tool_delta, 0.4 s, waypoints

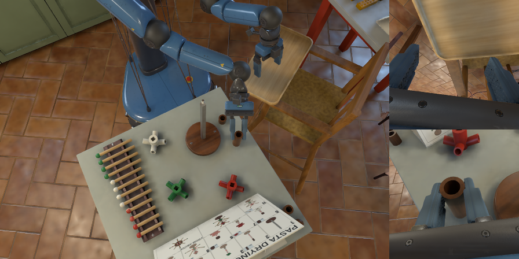R 127 989 375, -2 49 -87, -100 1 2, 29. L 262 1011 676, 12 97 -23, 81 4 58, 94. Base. Camera 1859, -3 93 38, 100 3 0

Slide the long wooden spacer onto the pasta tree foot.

R512501493500499499494 L500500501
